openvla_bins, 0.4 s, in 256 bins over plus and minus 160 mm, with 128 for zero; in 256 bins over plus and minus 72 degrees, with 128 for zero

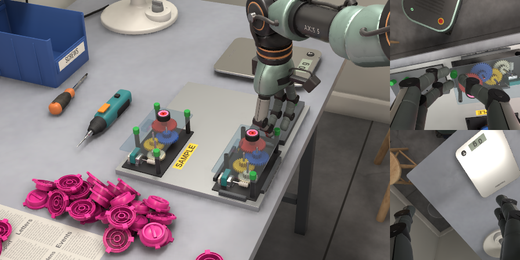R 233 -403 1419, 4 81 59, -83 35 -42, 126, tips 0 -75 146, 12 74 147, -12 74 147. L 144 -8 1121, 8 78 62, -62 52 -58, 9, tips 0 14 145, 12 -16 147, -12 -8 146. Base. Camera 735, -4 -81 -59

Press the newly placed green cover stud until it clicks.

128 128 128 128 128 128 255 128 128 128 128 128 128 128 128 128 130 120 124 128 128 128 27 128 128 128 128 130 128 128 126 128 128 128 128
